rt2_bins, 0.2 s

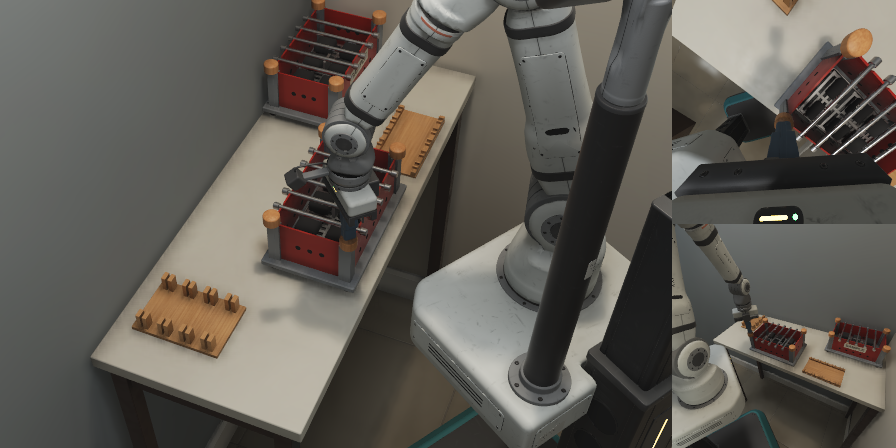R 306 214 147, 0 0 -100, 98 -22 0, 0. Base. Camera -520 819 1271, 56 -39 -73, -57 -82 0

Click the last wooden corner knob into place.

0 128 128 126 128 128 128 255 128 128 128
